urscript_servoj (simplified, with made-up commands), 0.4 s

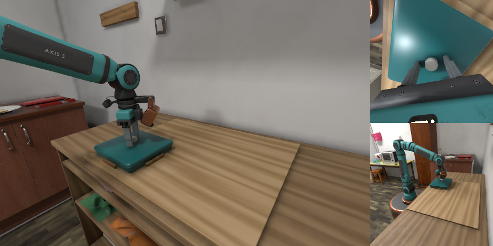R joints -3 -5 117 0 68 52, 585 29 67, 0 0 -100, 75 66 0, 60. Base. Camera 304 -543 340, 65 68 -34, 71 -70 -5
servoj([-0.0563, -0.0799, 2.0361, -0.0008, 1.1840, 0.9002])
rq_move(116)
set_base([0.000, 0.000, 0.0000])

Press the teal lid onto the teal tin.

servoj([-0.0571, -0.1071, 1.9380, -0.0008, 1.3093, 0.9009])
